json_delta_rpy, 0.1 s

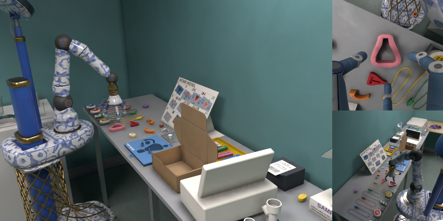R 313 -151 963, 1 1 -100, 40 92 1, 91, tips 0 -54 146, 46 27 147, -46 27 147. Base. Camera -684 -1743 1657, 62 71 -34, 74 -67 -5

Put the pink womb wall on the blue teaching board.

{"arm": {"position": {"x": 0.7, "y": -0.9, "z": -7.9}}}
